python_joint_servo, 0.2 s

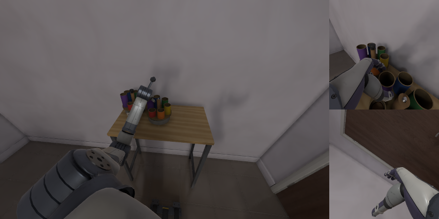R joints 28 36 -13 143 -7 -76 130, 536 -244 412, 88 47 11, 46 -88 5, 96, tips 15 -12 123, 21 106 124, 4 106 125, -13 107 122, -28 104 102. L joints 22 33 18 101 -4 -88 85, 567 590 163, 63 5 -77, 8 -100 0, 68, tips 15 -5 124, 24 -88 125, 7 -88 125, -10 -40 64, -21 -39 59. Torso joints 702. Head 41 37. Camera 116 57 588, 61 52 -60, 65 -76 0
right.servo_j([0.489, 0.633, -0.219, 2.493, -0.122, -1.323, 2.277])
right.gripper.move(0.096)
right.move_thumb(0.015, -0.012, 0.123)
right.move_index(0.021, 0.106, 0.124)
right.move_middle(0.004, 0.106, 0.125)
right.move_ring(-0.013, 0.107, 0.122)
right.move_little(-0.028, 0.104, 0.102)
left.servo_j([0.391, 0.572, 0.316, 1.762, -0.073, -1.542, 1.479])
left.gripper.move(0.068)
left.move_thumb(0.015, -0.005, 0.124)
left.move_index(0.024, -0.088, 0.125)
left.move_middle(0.007, -0.088, 0.125)
left.move_ring(-0.010, -0.040, 0.064)
left.move_little(-0.021, -0.039, 0.059)
torso.move(0.702)
head.move(0.708, 0.645)

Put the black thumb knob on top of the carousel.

right.servo_j([0.488, 0.633, -0.218, 2.494, -0.121, -1.323, 2.278])
left.servo_j([0.422, 0.596, 0.306, 1.808, -0.062, -1.648, 1.438])
left.move_ring(-0.010, -0.040, 0.065)
left.move_little(-0.021, -0.039, 0.060)
